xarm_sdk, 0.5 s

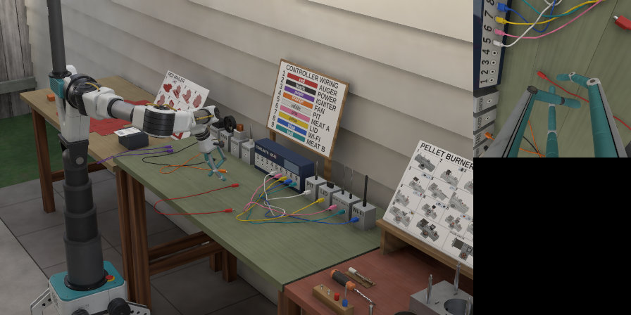R 513 -364 73, 41 -7 -91, -90 15 -42, 46, tips 0 53 154, 15 9 200, -15 9 200. Base. Camera -788 -2753 1330, 45 80 -40, 87 -50 0
arm.set_servo_cartesian([513.2, -363.7, 73.1, -155.2, 0.0, -99.6])
arm.set_gripper_position(224)
arm.move_thumb(0.0, 53.2, 154.5)
arm.move_index(15.4, 9.2, 200.2)
arm.move_middle(-15.1, 8.6, 199.6)
base.move(0.0, 0.0, 0.0)

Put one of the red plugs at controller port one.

arm.set_servo_cartesian([548.1, -343.9, 43.1, -155.0, 0.3, -99.2])
arm.move_index(15.2, 9.7, 200.2)
arm.move_middle(-15.2, 8.7, 199.6)
base.move(0.2, 0.0, 0.0)
